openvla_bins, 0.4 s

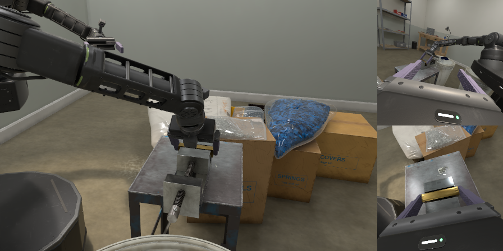R 22 65 845, 10 47 88, 98 11 -17, 104. L -324 -297 1136, 42 44 -80, -91 12 -41, 110. Camera 980, 3 -92 -40

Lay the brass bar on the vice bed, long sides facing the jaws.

127 144 135 128 128 128 178 128 128 128 128 128 128 255
